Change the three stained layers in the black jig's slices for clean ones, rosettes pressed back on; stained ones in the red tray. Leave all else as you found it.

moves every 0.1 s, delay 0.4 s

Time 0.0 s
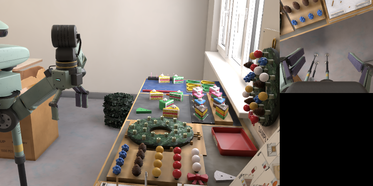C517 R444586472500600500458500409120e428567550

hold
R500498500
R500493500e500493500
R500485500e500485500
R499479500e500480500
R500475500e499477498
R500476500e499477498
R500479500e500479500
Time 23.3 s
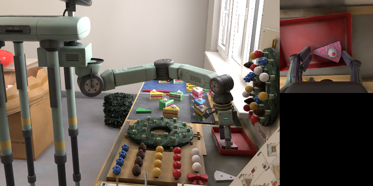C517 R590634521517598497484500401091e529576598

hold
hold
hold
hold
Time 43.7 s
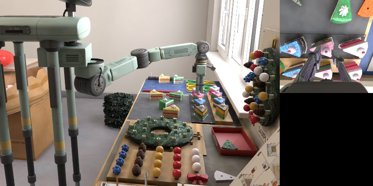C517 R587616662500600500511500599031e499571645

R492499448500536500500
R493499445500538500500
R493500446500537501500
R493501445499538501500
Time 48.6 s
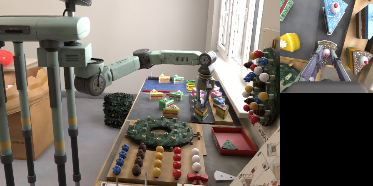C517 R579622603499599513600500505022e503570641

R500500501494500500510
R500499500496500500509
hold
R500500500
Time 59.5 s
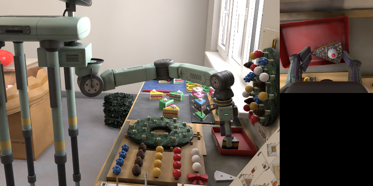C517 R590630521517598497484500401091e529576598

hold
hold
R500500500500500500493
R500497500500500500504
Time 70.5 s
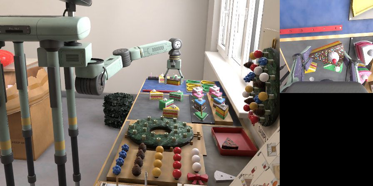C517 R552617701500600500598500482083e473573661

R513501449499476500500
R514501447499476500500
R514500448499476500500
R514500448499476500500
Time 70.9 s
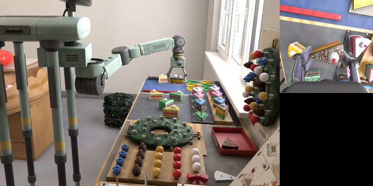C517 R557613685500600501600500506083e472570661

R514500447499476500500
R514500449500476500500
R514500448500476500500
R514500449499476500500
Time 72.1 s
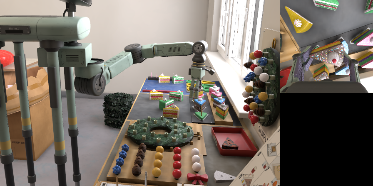C517 R575613617499600500540500591083e491565650

R502510492
R501510498499499500500
R500508500
hold
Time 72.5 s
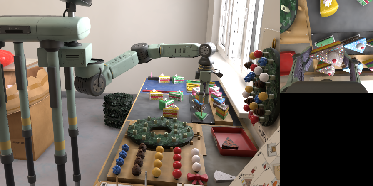C517 R580613601500600500514500599083e500563642

hold
hold
R500502500
R500504500
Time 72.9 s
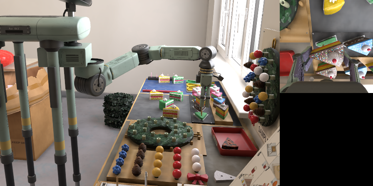C517 R580617599499600500513501599083e501565641

R500508500
R500512500
R500513500
R500511501
R500507500
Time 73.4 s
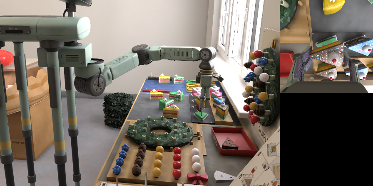C517 R580618599500600500513500599083e501565641

R500504500
hold
hold
hold
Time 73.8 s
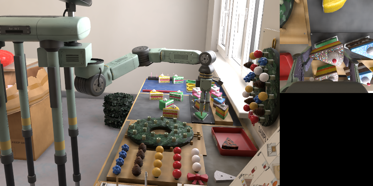C517 R581623600499600500513500599083e501567642

R500502500
R500504500
R500509500
R500513500
R500514500
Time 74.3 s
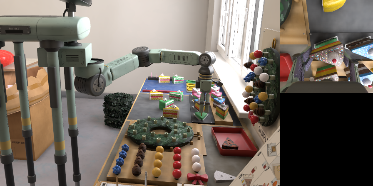C517 R581624600500600500513500599083e501568642

R500511500
R500508500
hold
R500501500
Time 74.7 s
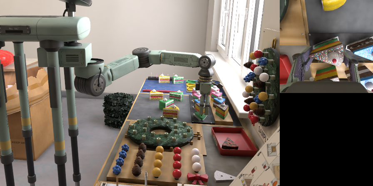C517 R580628600499600500513500599083e501570643

hold
hold
R500500500500500500510
R500500500500500500508
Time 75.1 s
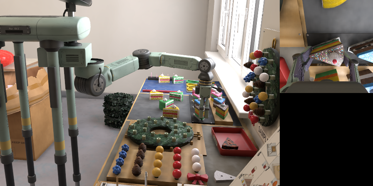C517 R581631600500600500513500599083e501571643

hold
hold
R500499500
R500496500
R500490500
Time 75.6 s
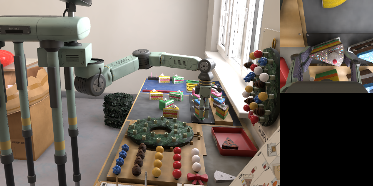C517 R581631600500600500513500599091e501571643

R500482500
R500479501
R500482502
R499489505500500500460
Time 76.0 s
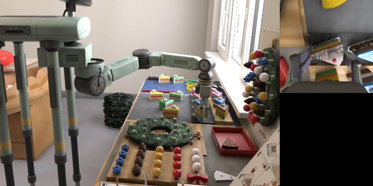C517 R581630600500600500513500599091e501571643

R498494508500500500460
R497499509500500500460
R498500508500500500460
R499500505500500500460
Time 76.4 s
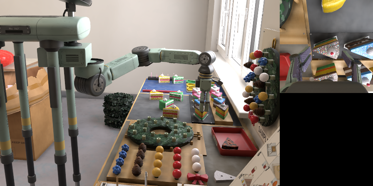C517 R580622600500600500513500599091e501567642

R499500502501500500461
hold
R500500499500500500500
R500500499500500500470
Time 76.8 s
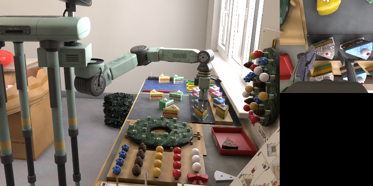C517 R579621604500600500513501599065e499567644

hold
hold
hold
hold
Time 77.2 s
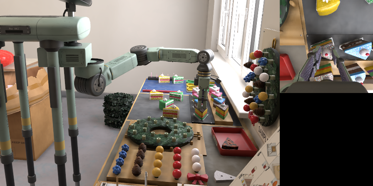C517 R579621604500600500513500599029e499566644

hold
R500502500
R500504500
R500507500
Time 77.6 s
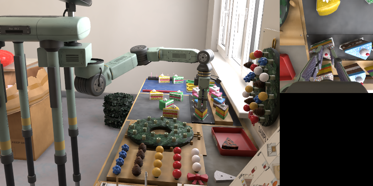C517 R579621604500600500513500599022e499566644

R500510500
R500510500
R500511500
R500509500
R500506500
R500503500
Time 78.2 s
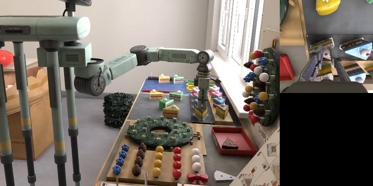C517 R579622604500600500513499599022e499567644

R500499500
R500497500
R500497500
hold
hold
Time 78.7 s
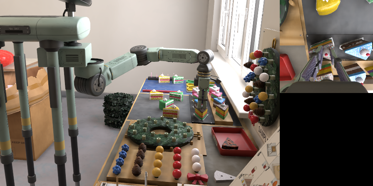C517 R579622604500600500513500599022e499567644

R500501500
R500502500
R500502500
hold
hold
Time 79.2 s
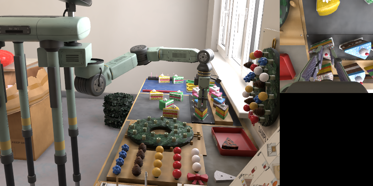C517 R579621604500600500513500599022e499566644

R500501500
R500501500500500500510
R500500500500500500509
hold
hold
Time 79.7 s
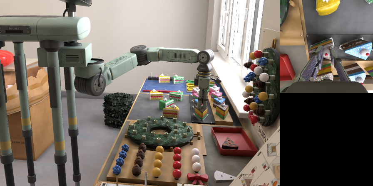C517 R579622604500600500513500599022e499566644

hold
R500497500
R500492500
R500482500
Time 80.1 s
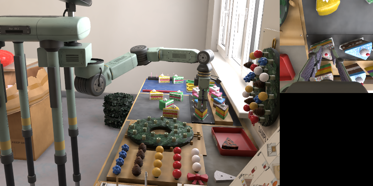C517 R579622604500600500513500599031e499566644

R500475501500501500503
R501478504500506500500
R502485509500513500500
R502493517500523500500
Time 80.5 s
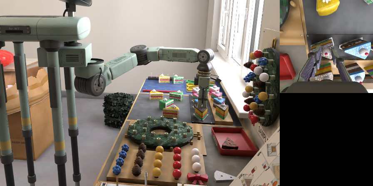C517 R579620604500600500513500599031e499566644

R503497524500531500500
R503500527500535500500
R504501528500538500500
R504500527500538500500
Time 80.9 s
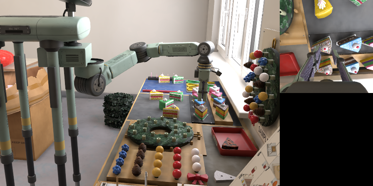C517 R580611606500600500522500597034e498562643

R503500527500538500500
R503501527500537500500
R504500525500535500500
R503500521501530500500
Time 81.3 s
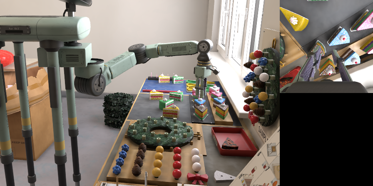C517 R581611617500600500567500574034e496565645

R502500516501522500500
R501500509500513500500
R501501503500505500500
R500504501
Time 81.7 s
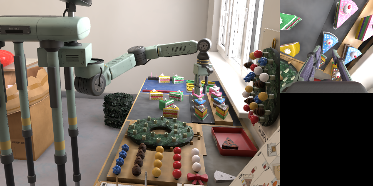C517 R582611629500600499596500527034e496567647

R500507500
R500508500
R500508500
hold
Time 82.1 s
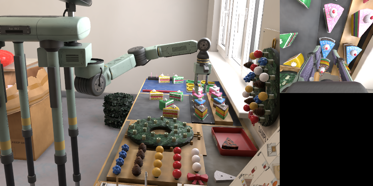C517 R583611633500600500600500505034e496568647

hold
R500500499
hold
hold
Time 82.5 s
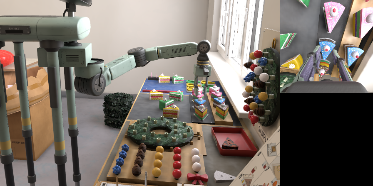C517 R583614633500600500600500505034e495570648

hold
R500503500
R501506500
R501512500
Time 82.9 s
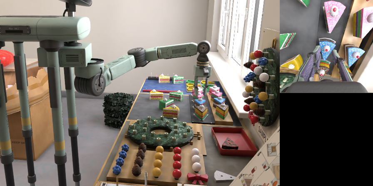C517 R583614633500600500600500505034e495570648

R500516500500501500495
R499516500
R500512500
R500508500
R500504500
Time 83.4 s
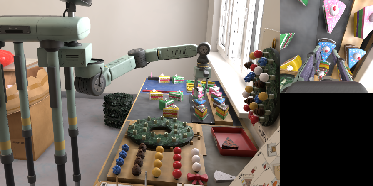C517 R583617633500600500600500505034e495571648

R500503500
R500503500500500500490
R500503500500500500490
R500503500500500500490
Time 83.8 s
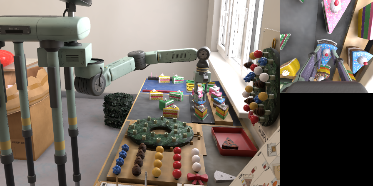C517 R583622633500600500600500505029e495574649

R500503500500499500490
hold
hold
hold
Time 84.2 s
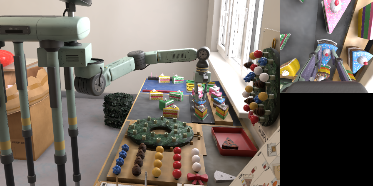C517 R583622633500600500600500505023e495574649

R500504500501500501500
R500505500502500501500
R500506500504500500500
R500506499506500500500
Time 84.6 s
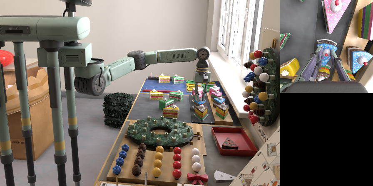C517 R583622633500600500600500505022e495574649

R500506499507500501500
R500506499507500501500
R500506500506500500500
R500506500504500500500
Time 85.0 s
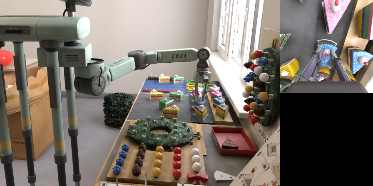C517 R583622633500600503600500505022e495573649

R500506500503500500500
hold
hold
R500504500499500500500
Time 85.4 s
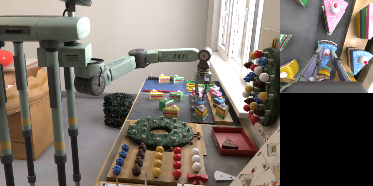C517 R583622632500599511600500505022e496571647

R500502501497500500500
R500501502494500500500
R500500502492500500500
R500500501493500499500
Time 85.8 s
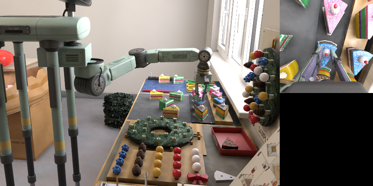C517 R583622632499599513600500505022e496571647

R500500501495500499510
R500500500497500500509
hold
R500500500
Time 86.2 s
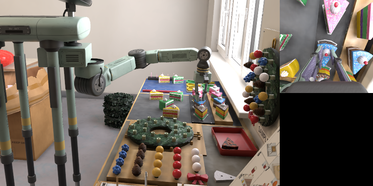C517 R583622633499600505600500505022e495572648

R500499500500500500540
R500496500500501500540
R500493500500503500540
R500494500501510500540
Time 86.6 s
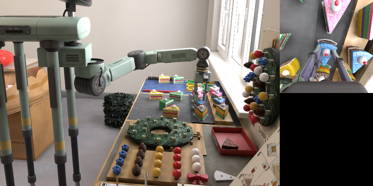C517 R583622633500600500600500505031e495573649

R500497499502519500540
R500499497503529499540
R500500497503535499532
R499500498504538499500
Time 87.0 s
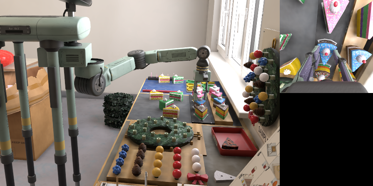C517 R583620633500600500600500503045e495573649

R499500497504540498500
R499500497503539497500e492506507
R500500497502539497500
R500501497502538497500
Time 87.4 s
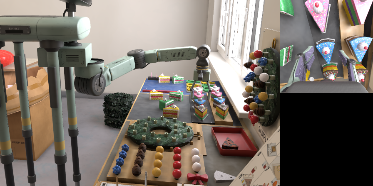C517 R583620632502600504593500464080e494572649

R499500497502539497500
R499500497501538497500
R500500497500534497500
R500501497500527497500
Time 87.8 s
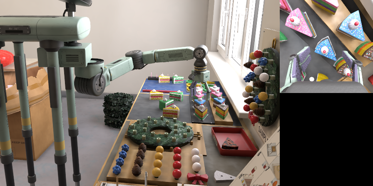C517 R583619631509599506557500418094e491574651

R500503498500518498500
R500510499500509499500
R500518500
R500523500
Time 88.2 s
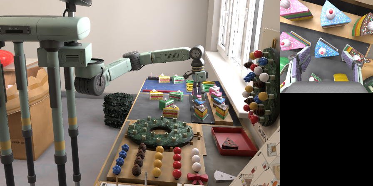C517 R582619630516599501505500400094e488576654

R500523500
R500516500
R500508500
R500503500
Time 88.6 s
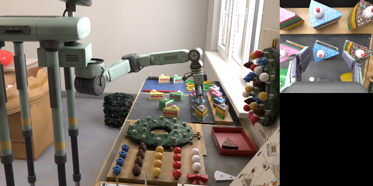C517 R582624629518598498487500401094e486580656

hold
hold
R500500500500500500483
hold
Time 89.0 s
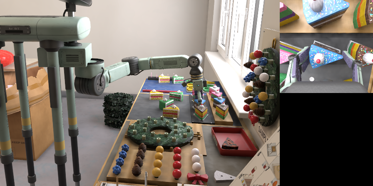C517 R582631629518598498488500401094e486583656

hold
hold
hold
hold
R500500500500500500493
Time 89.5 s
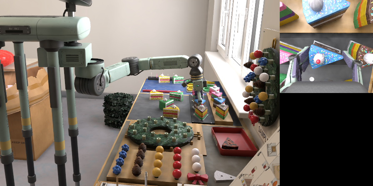C517 R582631629518598498488500401091e486583656

R500498500500500500504
R500496500
R500489500
R500483500
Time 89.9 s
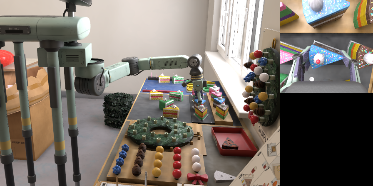C517 R582631629518598498488500401083e486583656

R500478500
R500475500
R502477500
R505483499
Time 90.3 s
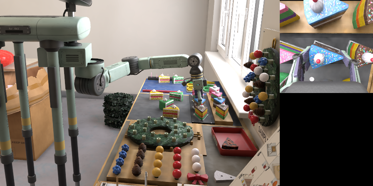C517 R582629629518598498488500401083e486582656

R509488499
R512489499
R509490498500500500500
R504490499
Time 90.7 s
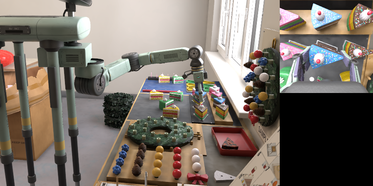C517 R583619629518598498488500401083e487577655

R501491500
R500493500
R500496500
hold
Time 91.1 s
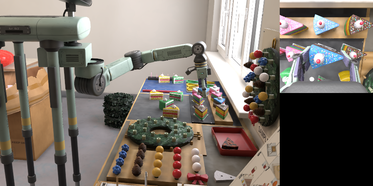C517 R587614628517598498488500401083e491574652

hold
hold
R500500496
R500500489500501500500
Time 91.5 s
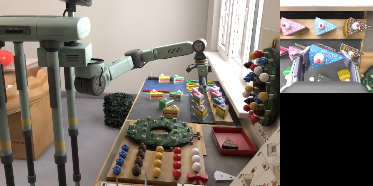C517 R587610628517598498488500401083e491572651

R501500475500503500500
R502500462500504500500
R502500451500504500500
R501500447500505500500
R501500445500505500500
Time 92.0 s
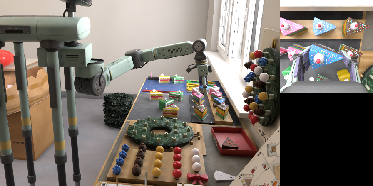C517 R587610626517598498487500401083e492572651

R502500445499505500500e522501481
R502500444499505500500e524502478
R502500447500505500500
R502500446500505500500
